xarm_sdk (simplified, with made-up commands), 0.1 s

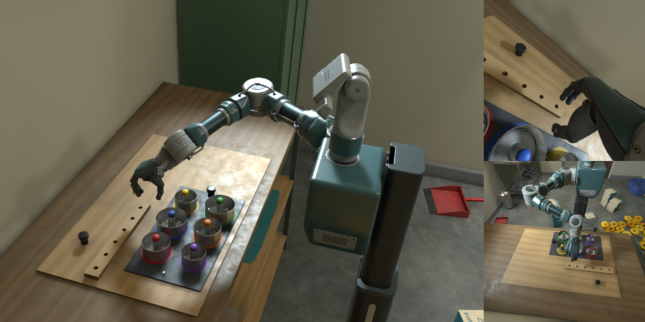R 605 -63 109, 0 -3 -100, 100 -3 0, 46, tips 15 16 124, 24 77 125, 6 77 125, -10 40 66, -21 39 59. Base. Camera 20 1081 1135, 21 -79 -58, -96 -28 4
arm.set_servo_cartesian([605.2, -63.0, 109.5, 179.9, 1.9, 88.1])
arm.set_gripper_position(411)
arm.move_thumb(15.3, 15.9, 124.0)
arm.move_index(23.5, 77.4, 125.2)
arm.move_middle(6.0, 77.3, 124.9)
arm.move_ring(-9.6, 40.5, 65.7)
arm.move_little(-21.0, 38.8, 59.4)
base.move(0.0, 0.0, 0.0)

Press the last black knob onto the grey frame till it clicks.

arm.set_servo_cartesian([640.3, -24.1, 109.0, 179.7, 1.2, 91.1])
arm.set_gripper_position(413)
arm.move_thumb(15.4, 16.0, 124.0)
arm.move_index(23.4, 76.8, 125.2)
arm.move_middle(6.0, 77.3, 124.8)
arm.move_ring(-9.6, 41.2, 65.7)
arm.move_little(-21.1, 39.4, 59.1)
